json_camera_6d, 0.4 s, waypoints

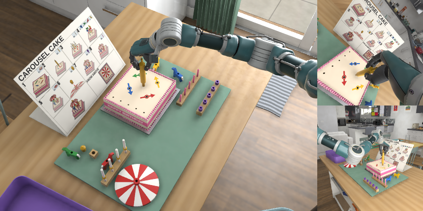R -61 -144 1243, 2 54 84, -93 -29 21, 14, tips 16 31 124, 24 59 125, 6 61 126, -10 43 56, -22 42 51. Base. Camera 1143, 0 -57 -82
{"arm": {"position": [-0.061, -0.144, 1.243], "rotation": [-0.360, 0.787, -0.502, -0.933, -0.294, 0.209], "gripper": 0.014, "thumb": [0.016, 0.031, 0.124], "index": [0.024, 0.059, 0.125], "middle": [0.006, 0.061, 0.126], "ring": [-0.010, 0.043, 0.056], "little": [-0.022, 0.042, 0.051]}, "base": [0.000, 0.000, 0.000]}

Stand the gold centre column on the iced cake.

{"arm": {"position": [-0.061, -0.137, 1.252], "rotation": [-0.360, 0.787, -0.501, -0.933, -0.294, 0.210], "gripper": 0.000, "thumb": [0.018, 0.045, 0.119], "index": [0.023, 0.051, 0.123], "middle": [0.006, 0.053, 0.123], "ring": [-0.011, 0.043, 0.056], "little": [-0.021, 0.041, 0.051]}, "base": [0.000, 0.000, 0.000]}
